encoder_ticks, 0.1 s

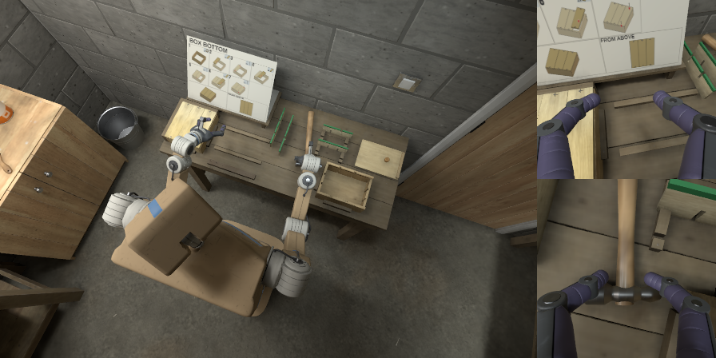R joints 30 -6 -4 74 0 -77 84, 565 -199 47, 45 10 -89, 21 -98 0, 40, tips 0 -28 146, 0 28 146. L joints 12 -8 2 121 -10 -77 89, 519 225 201, 81 -11 -57, -14 -99 0, 59, tips 0 38 146, 0 -38 146. Torso joints 563. Base. Camera -4 -227 1385, 29 12 -95, 35 -94 -1
2393,1983,2004,2890,2044,1171,3001,40,0,-28,146,0,28,146,2182,1961,2066,3423,1937,1169,3056,59,0,38,146,0,-38,146,563,0,0,2048

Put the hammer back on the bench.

2399,1982,2004,2869,2045,1187,3001,39,0,-29,146,0,28,146,2182,1961,2066,3423,1937,1169,3056,60,0,38,146,0,-38,146,563,0,0,2048
